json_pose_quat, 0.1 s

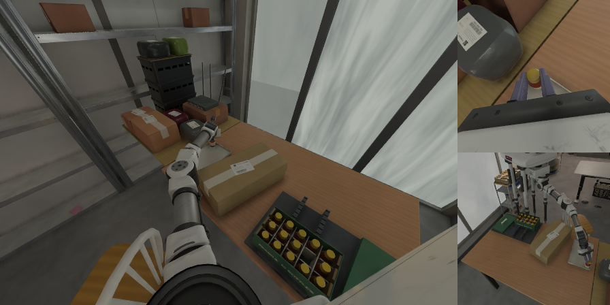R 1063 -215 82, 68 -18 -71, -25 -97 0, 24. Base. Head -21 41. Camera 249 -29 670, 70 -26 -66, -35 -94 0
{"arm": {"position": [1.063, -0.215, 0.082], "rotation": [0.047, 0.918, -0.119, 0.376], "gripper": 0.024}, "base": [0.000, 0.000, 0.000], "head": [-0.359, 0.722]}

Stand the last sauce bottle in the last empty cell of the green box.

{"arm": {"position": [1.063, -0.214, 0.094], "gripper": 0.021}, "head": [-0.356, 0.722]}
